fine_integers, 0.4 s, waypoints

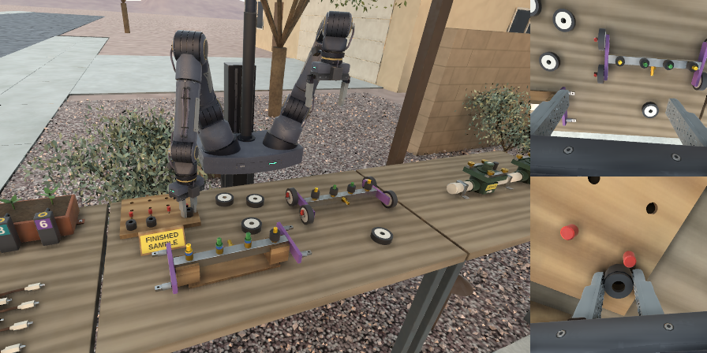R 381 -330 32, 0 0 -100, -52 86 0, 31. L 430 113 408, 0 0 -100, 0 100 0, 110. Base. Camera 1260 -419 641, -82 34 -47, 35 93 6
38098,-33042,3219,-8447,30237,38,3110,42978,11304,40790,2,-31398,5,11000,0,0,0

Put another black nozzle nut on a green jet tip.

38239,-32984,4365,-8578,30213,69,49,42976,11286,40790,2,-31411,13,11000,2,2,1
